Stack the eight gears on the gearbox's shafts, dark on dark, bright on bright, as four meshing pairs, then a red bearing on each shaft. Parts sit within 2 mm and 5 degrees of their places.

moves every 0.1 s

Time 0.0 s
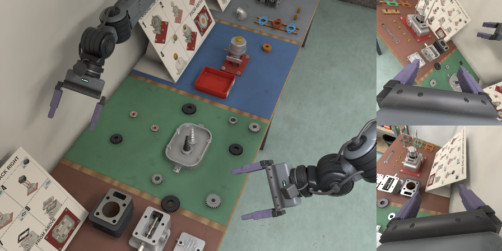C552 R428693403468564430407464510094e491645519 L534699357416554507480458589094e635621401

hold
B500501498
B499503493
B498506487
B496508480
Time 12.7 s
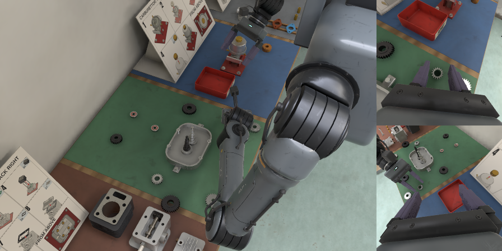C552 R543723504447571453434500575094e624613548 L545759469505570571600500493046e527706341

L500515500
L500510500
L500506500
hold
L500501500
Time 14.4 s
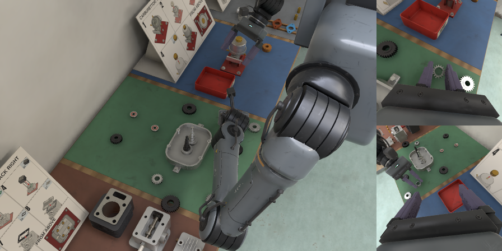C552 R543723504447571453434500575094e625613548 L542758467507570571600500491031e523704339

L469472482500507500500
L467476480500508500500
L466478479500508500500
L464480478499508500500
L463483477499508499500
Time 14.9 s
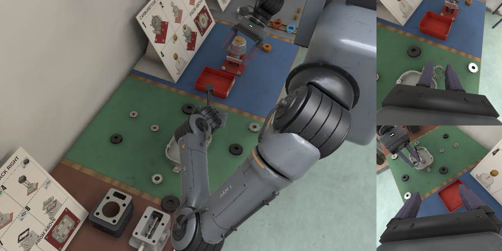C552 R543723504447571453434500575094e624613548 L523743455517570569597501476031e508693331

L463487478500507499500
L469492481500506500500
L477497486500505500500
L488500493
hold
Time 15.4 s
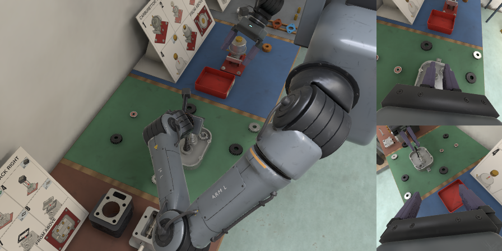C552 R543723504447571453434500575094e624613548 L509739446524570567594500466021e501685325

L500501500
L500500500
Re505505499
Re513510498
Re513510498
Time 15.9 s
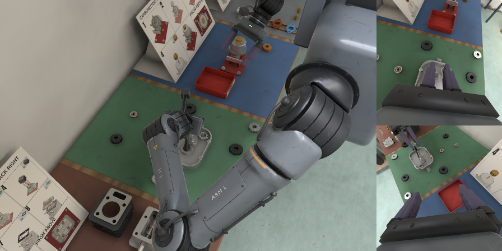C552 R543723504447571453434500575094e627615548 L509739445524570567594500466021e501685325

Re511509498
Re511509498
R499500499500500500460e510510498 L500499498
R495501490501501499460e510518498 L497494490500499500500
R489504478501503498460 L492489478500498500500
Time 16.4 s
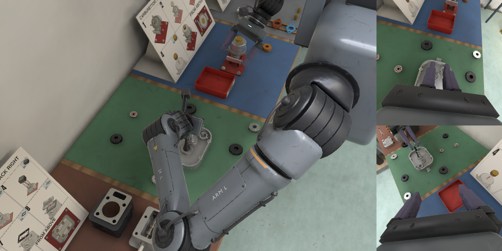C552 R542723503447571454434500575094e633621547 L509738444524570568594500467021e501684323

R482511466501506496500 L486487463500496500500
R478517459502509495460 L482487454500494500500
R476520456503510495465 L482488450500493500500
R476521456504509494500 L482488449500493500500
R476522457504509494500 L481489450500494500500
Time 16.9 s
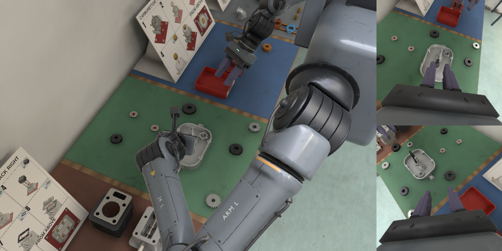C552 R531733481448578465447502585041e634664538 L500731419516570569597500478021e505669299

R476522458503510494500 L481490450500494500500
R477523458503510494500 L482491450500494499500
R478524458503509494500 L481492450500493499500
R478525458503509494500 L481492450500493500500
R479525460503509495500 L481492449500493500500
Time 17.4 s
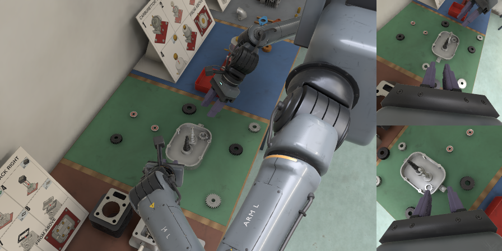C552 R519746457452585479463502593041e616694518 L491726391507570571600500490021e514642281

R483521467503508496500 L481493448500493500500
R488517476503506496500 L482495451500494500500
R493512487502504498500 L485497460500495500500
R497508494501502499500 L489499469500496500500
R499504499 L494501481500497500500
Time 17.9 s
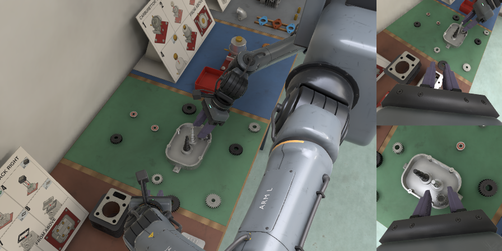C552 R513754445455588487472500596041e607702506 L482723367500571571600500501021e519619278

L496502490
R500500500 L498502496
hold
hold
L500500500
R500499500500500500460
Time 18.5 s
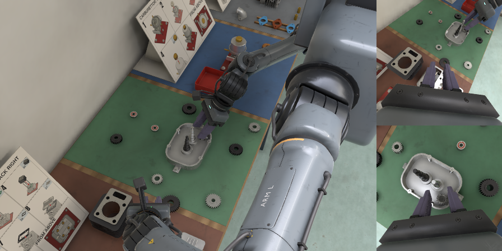C552 R513754445455588487472500596041e607702506 L481724364499571571600500502021e519618278

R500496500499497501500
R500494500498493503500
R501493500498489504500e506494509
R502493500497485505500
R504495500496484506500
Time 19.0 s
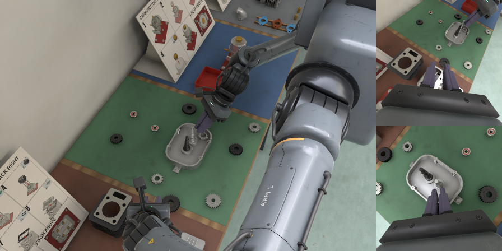C552 R513751445453585477457501590000e609700510 L481723364499571571600500502021e519617278

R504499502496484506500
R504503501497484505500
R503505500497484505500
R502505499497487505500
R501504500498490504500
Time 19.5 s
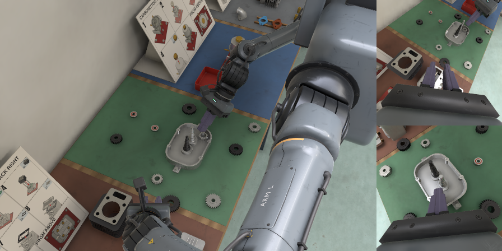C552 R515753445454578458433500574000e611694518 L481724364499571571600500502021e519617278

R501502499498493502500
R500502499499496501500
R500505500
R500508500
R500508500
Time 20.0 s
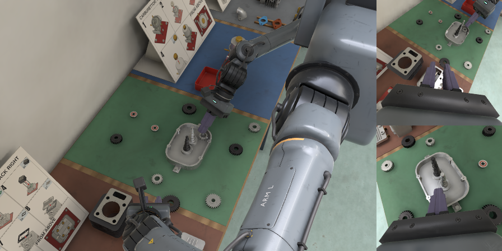C552 R515755445455577454428500569000e610694518 L481724364499571571600500502021e519617278

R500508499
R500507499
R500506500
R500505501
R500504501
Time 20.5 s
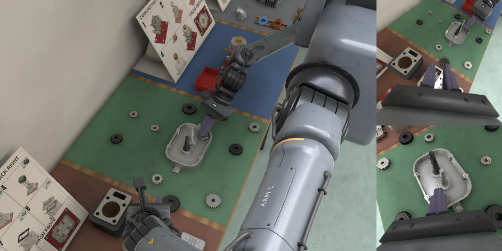C552 R515759445456577454428500569000e611695517 L481724364499571571600500502021e519617278

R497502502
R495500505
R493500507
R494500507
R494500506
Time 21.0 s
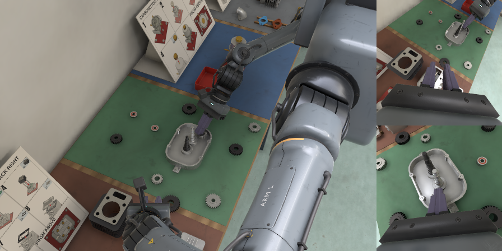C552 R513759447455577454428500569000e609695518 L481723364499571571600500502021e519617278

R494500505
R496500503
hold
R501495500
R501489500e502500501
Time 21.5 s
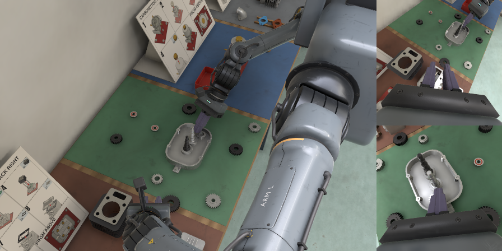C552 R511758449456577454428500569000e608694518 L481724364499571571600500502021e519617278

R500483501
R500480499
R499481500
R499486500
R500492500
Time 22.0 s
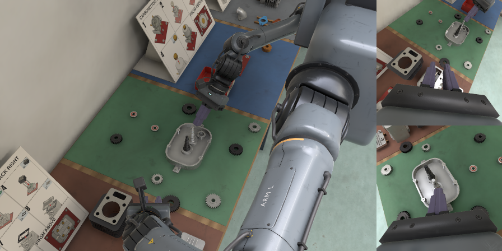C552 R511749449455577454428500569000e607693520 L481723364499571571600500502021e519617278

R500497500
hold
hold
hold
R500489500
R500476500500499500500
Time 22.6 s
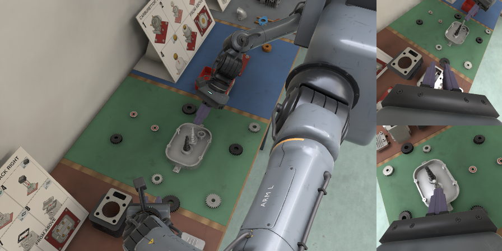C552 R511746449455577454428500569000e607692521 L481724364499571571600500502021e519617278

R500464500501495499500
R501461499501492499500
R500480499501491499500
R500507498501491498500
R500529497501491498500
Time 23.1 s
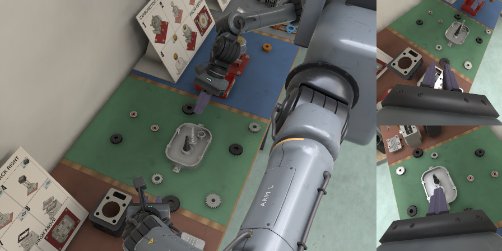C552 R511734449462578450420500561000e598688525 L481724364499571571600500502021e519618278

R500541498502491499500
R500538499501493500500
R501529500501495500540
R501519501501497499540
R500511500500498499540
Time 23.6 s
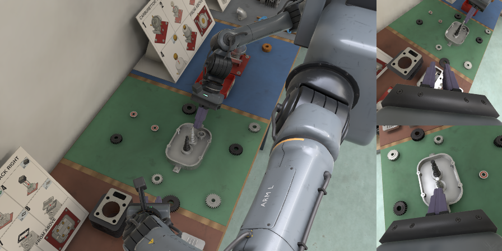C552 R512753448470580447413500549000e597691521 L481724364499571571600500502021e519617278

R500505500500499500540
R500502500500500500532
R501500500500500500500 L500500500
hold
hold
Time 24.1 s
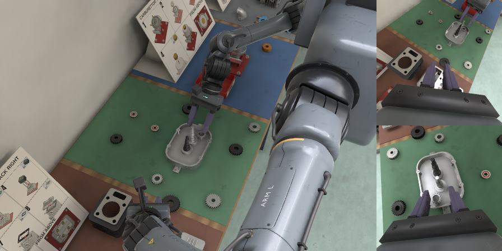C552 R512754448471580447412500548047e597692521 L481723364499571571600500502021e519617278

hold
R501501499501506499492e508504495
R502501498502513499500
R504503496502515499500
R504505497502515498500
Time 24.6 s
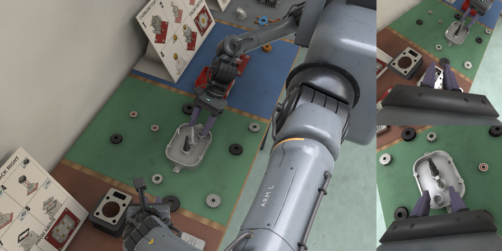C552 R512755447464581454421500561047e601694519 L481724364499571571600500502021e519617278

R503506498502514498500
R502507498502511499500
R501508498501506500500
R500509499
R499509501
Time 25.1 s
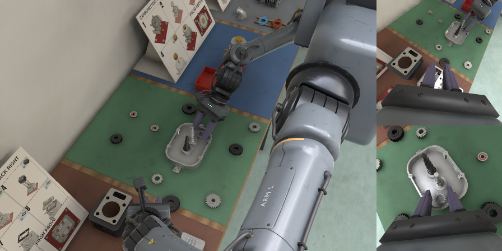C552 R513759446459583462432500573039e605696516 L481724364499571571600500502021e519617278

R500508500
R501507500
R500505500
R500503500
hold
